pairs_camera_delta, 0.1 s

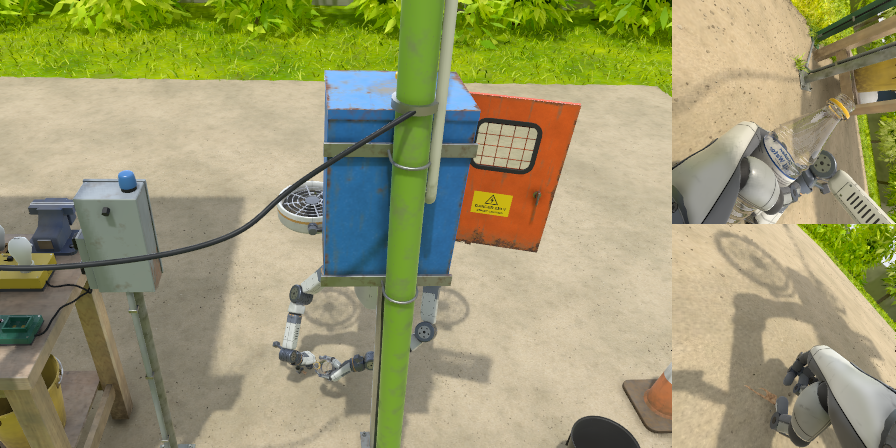R -140 663 2533, 1 80 59, 70 -43 57, 7, tips 17 31 106, 18 63 107, 6 43 73, -10 40 65, -22 39 59. L -71 587 2324, -86 -32 41, 43 -87 23, 23, tips 16 -22 124, 21 -66 124, 4 -53 125, -13 -56 120, -27 -88 109. Camera 2029, 3 -82 -57

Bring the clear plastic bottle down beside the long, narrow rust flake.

R: position x=+1 y=+12 z=+10 rotation rx=-0.1 ry=+0.0 rz=+0.2 grip=+1 thumb thumb_x=+0 thumb_y=-1 thumb_z=+1 index index_x=+0 index_y=+0 index_z=+0 middle middle_x=+0 middle_y=+1 middle_z=+1 ring ring_x=+0 ring_y=+0 ring_z=+1 little little_x=+1 little_y=+0 little_z=+0 | L: position x=-5 y=+1 z=+8 rotation rx=+5.4 ry=+2.1 rz=-2.7 grip=-16 thumb thumb_x=+0 thumb_y=-9 thumb_z=-2 index index_x=+0 index_y=+3 index_z=-1 middle middle_x=+0 middle_y=+4 middle_z=-2 ring ring_x=+1 ring_y=+1 ring_z=+0 little little_x=+0 little_y=+0 little_z=+0
